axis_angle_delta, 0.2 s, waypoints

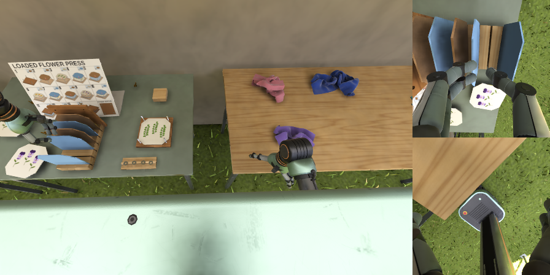R 300 -283 95, 0 -1 -100, -67 -74 1, 126, tips 0 -98 130, 12 96 133, -12 96 132. L 442 625 206, 0 0 -100, -100 1 0, 14, tips 0 16 146, 12 -15 147, -12 -15 147. Base. Camera 115 -1 803, 45 -2 -89, -3 -100 0

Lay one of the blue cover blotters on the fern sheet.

right index: 0.0 0.1 -0.1; middle: 0.0 0.1 -0.1
left position: 1.5 0.1 -2.0; gripper: 1.4; index: 0.0 0.1 0.0; middle: 0.0 0.1 0.0
base: 0.0 0.0 0.0
